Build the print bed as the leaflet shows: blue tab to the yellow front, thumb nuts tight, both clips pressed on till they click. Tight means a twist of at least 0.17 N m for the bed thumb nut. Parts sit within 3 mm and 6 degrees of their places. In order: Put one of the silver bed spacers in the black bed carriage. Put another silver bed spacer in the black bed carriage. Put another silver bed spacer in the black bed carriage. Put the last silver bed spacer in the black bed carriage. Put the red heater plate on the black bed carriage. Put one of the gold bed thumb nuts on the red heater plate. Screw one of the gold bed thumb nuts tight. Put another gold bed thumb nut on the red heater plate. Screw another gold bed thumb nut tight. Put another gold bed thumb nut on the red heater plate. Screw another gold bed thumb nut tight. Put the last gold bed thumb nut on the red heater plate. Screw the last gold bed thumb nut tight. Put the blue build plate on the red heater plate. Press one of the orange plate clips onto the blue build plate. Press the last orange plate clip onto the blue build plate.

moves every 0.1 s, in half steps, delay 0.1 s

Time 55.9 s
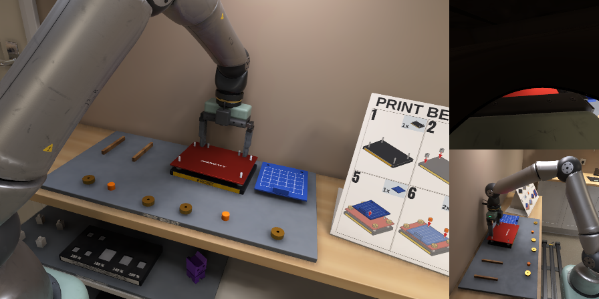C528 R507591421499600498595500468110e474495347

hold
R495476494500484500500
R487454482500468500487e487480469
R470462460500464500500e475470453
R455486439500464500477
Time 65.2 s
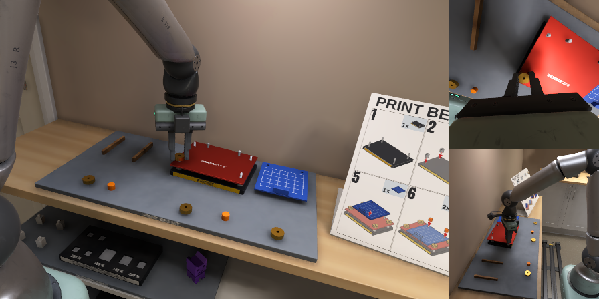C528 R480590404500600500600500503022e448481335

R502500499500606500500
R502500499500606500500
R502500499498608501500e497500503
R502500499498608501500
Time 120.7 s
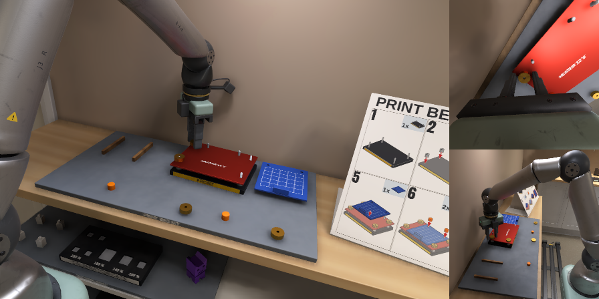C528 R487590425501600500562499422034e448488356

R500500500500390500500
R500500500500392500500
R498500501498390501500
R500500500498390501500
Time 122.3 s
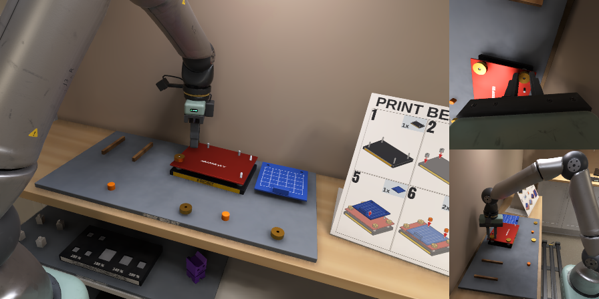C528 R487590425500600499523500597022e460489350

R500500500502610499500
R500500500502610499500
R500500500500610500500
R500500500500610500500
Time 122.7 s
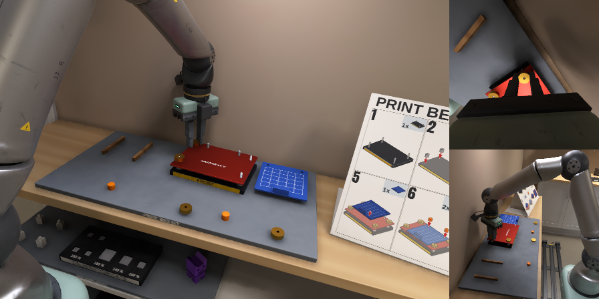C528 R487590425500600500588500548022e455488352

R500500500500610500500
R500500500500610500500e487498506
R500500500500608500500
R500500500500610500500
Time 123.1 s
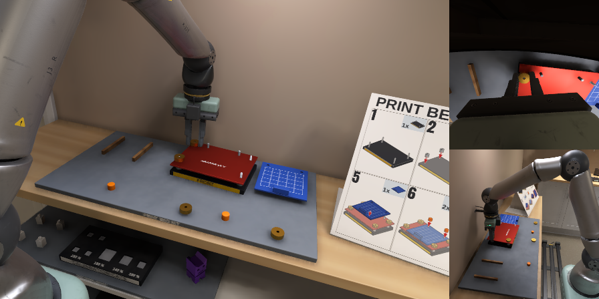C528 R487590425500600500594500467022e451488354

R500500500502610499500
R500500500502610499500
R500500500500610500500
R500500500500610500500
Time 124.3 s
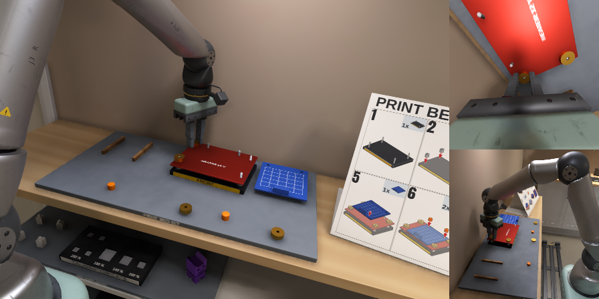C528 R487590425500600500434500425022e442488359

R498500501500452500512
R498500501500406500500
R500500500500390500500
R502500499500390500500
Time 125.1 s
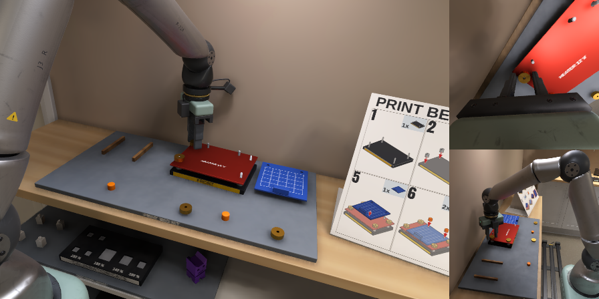C528 R487590425500600500562500422034e448488355

R500500500499392498500
R498500501500392500500
R500500500498390501500
R502500499498390501500
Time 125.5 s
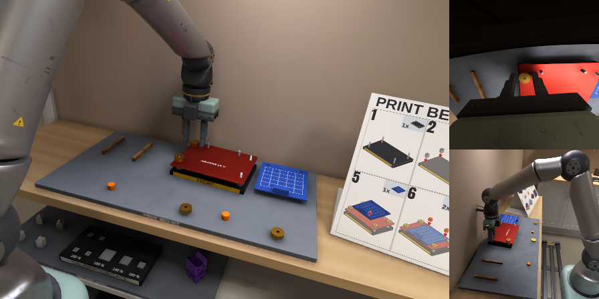C528 R487590425501600500600499494034e452488353

R500500500500392500500
R500500500500390500500
R500502500500390500500
R500500500500392500500
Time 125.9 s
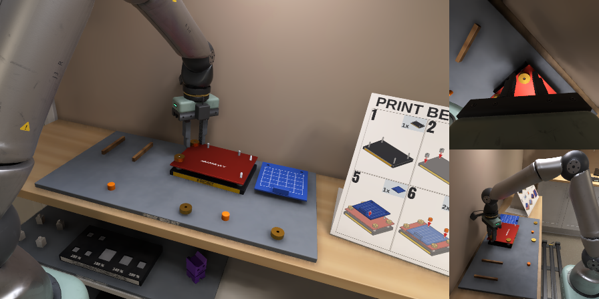C528 R487590425501600500571500570034e456489351

R500500500500392500500
R500500500498390501500
R502500499498390501500e531506487
R500500500500406500478
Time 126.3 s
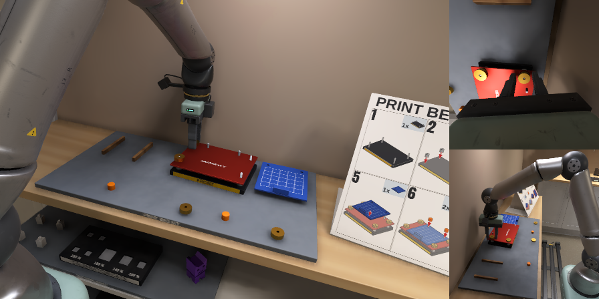C528 R487590425500600499496501600034e462490349

R500502500500484500500
R498500501500566500500
R500500500502602499500
R500500500502610499500
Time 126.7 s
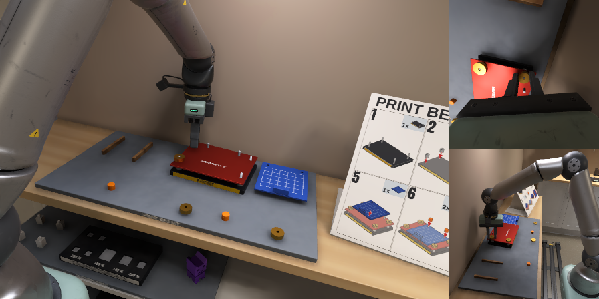C528 R487590425500600500522500597022e460489349

R500500500500612500500
R500500500500610500500
R500500500500610500500
R500500500500610500500
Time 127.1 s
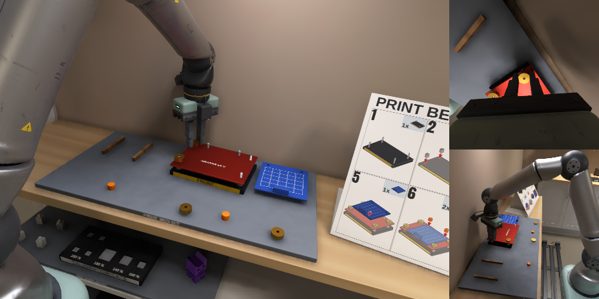C528 R487590425500600499588500548022e455488352

R500500500502610499500
R500500500502610499500
R500500500500608500500
R500500500500608500500
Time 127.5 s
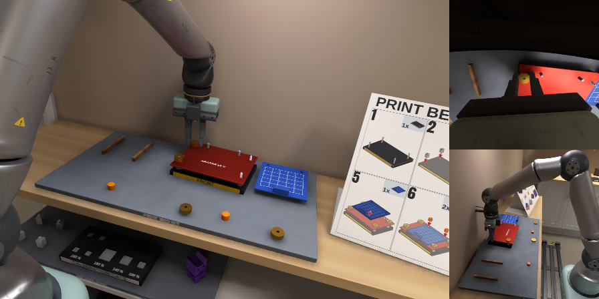C528 R487590425500600500594500467022e451488354

R500500500500610500500
R499500498500610500500
R499500498500610500500
R499500498500610500500
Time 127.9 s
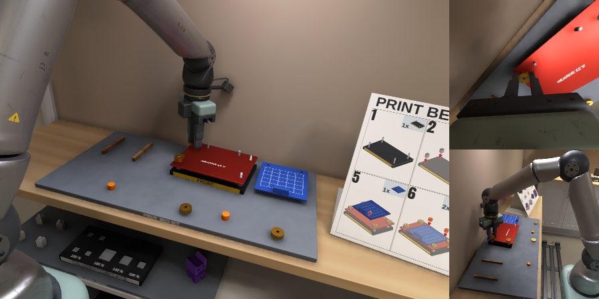C528 R487590425500600500538500408022e447488356

R498500501499608498500
R498500501499608498500e487502506
R498500501500610500500
R498500501500602500500
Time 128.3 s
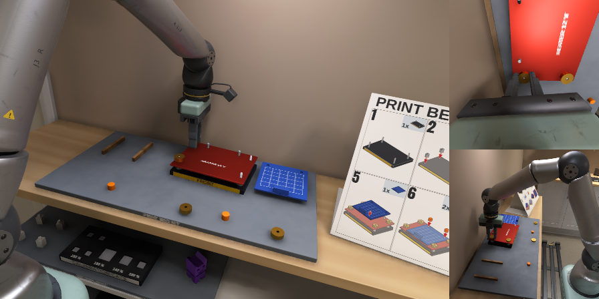C528 R487590425500600500457500410022e444488358

R498500501500562500500
R498500501500522500500
hold
hold
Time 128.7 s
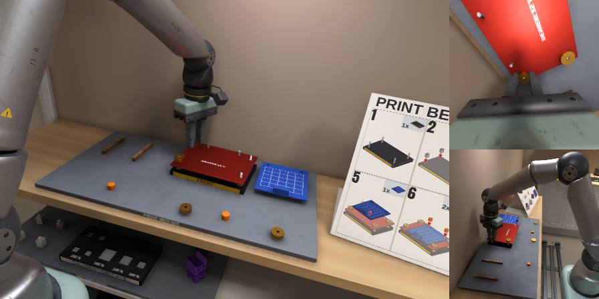C528 R487590424500600499433500425022e442488359

R498500501500452500512
R498500501500406500500
R500500500500390500500
R502500499500388500500
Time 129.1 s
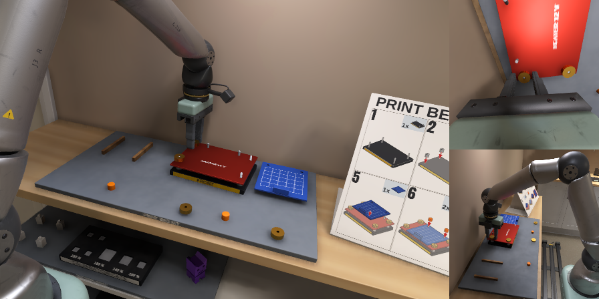C528 R487590425500600500483500402034e445488358

R500500500500390500500
R500500500500390500500
R500500500498390501500
R500500500498390501500
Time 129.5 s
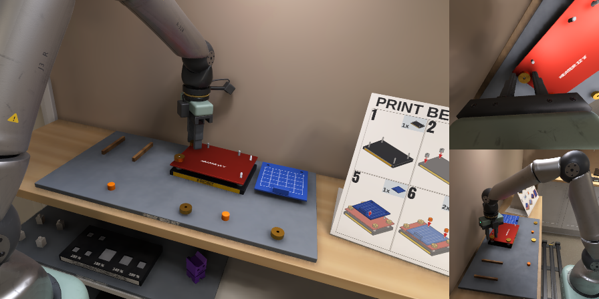C528 R487590425500600500562500422034e448488355

R500500500500390500500
R500500500500392500500
R500500500500392500500
R500500500500390500500
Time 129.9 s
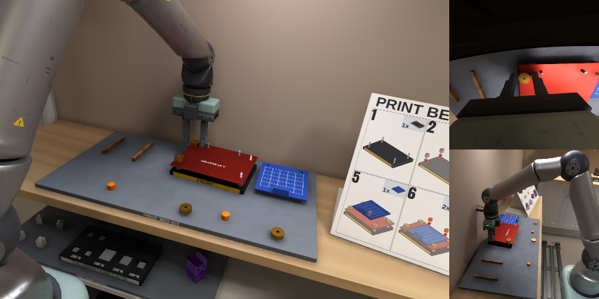C528 R487590425500600500600500493034e452488353

R500500500500390500500
R500500500498390501500
R500500500498390501500
R502500499500392500500e526504488
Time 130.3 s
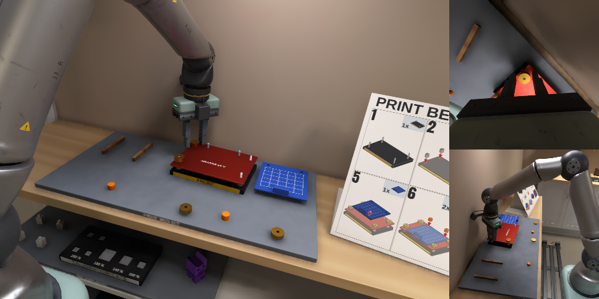C528 R487590425500600499571500570034e456489351

R500500500500392500500
R500500500500390500500
R500500500500390500500
R500500500500398500500
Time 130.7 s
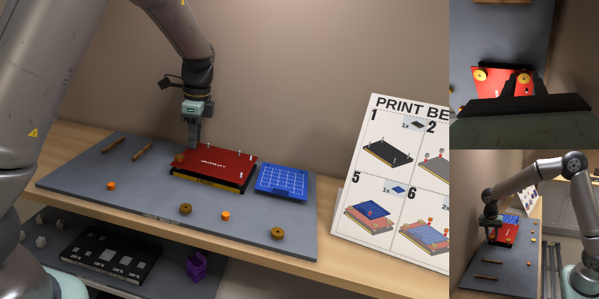C528 R487590425501600500496500600034e462490349

R500502500500438500500
R500500500500478500500
hold
hold
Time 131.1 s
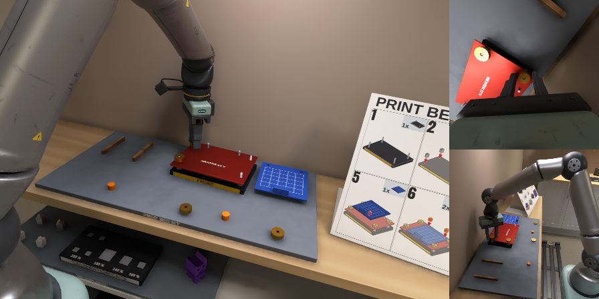C528 R487590425501600500468501595034e464490348

R500500500500548500478
R500502500500594500500
R500500500500610500500
R500500500500604500500
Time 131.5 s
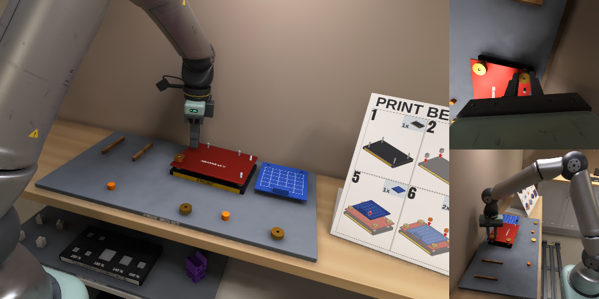C528 R487590425500600499523500597022e460489350

R500500500502578499500
R500500500502552499500
R500500500500540500500
R500500500500536500500
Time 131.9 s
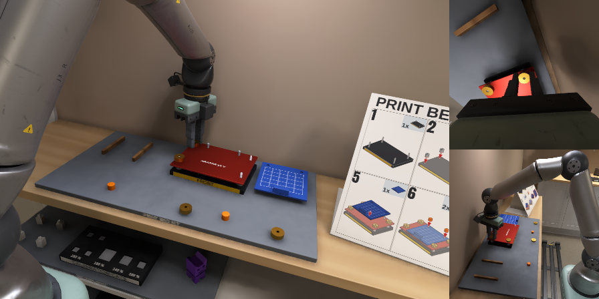C528 R487590425500600500565500576022e457489351

R500500500500536500500
R500500500500540500500
R500500500500566500500
R500500500500590500500
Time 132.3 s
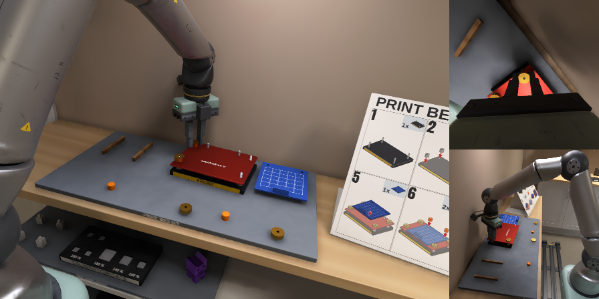C528 R487590425500600500588500547022e455489352

R500500500500576500500
R500500500500550500500
R500500500500538500500
R500500500500536500500
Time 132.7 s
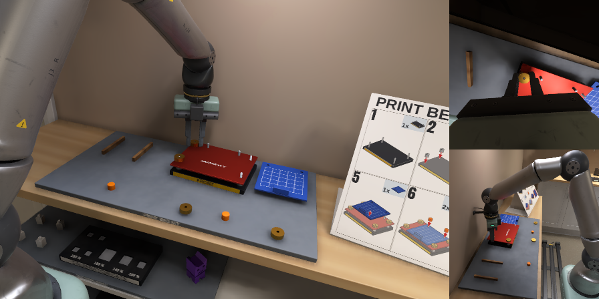C528 R487590425500600500600500503022e453488353

R500500500500536500500
R500500500500542500500
R500500500500568500500
R500500500502590499500
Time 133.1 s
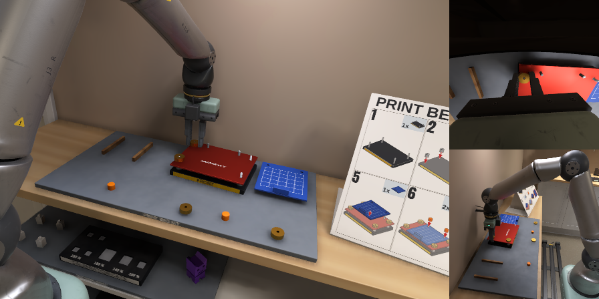C528 R487590425500600500594500466022e451488354

R500500500500500500500
hold
hold
hold
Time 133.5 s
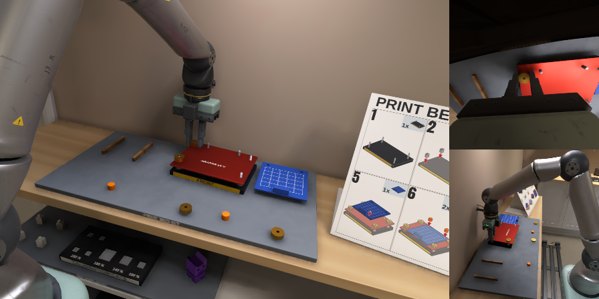C528 R487590425500600500594500466022e451488354

hold
R500500500500502500500
R500500500500520500500
R500500500500534500500
R500500500500524500500
R500500500500510500500
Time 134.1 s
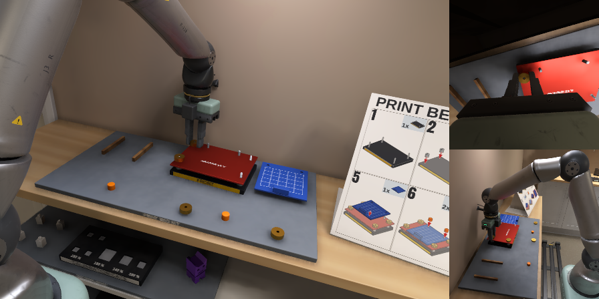C528 R487590425500600500588500452022e450488355

hold
hold
R500500500500524500500
R500500500500542500500
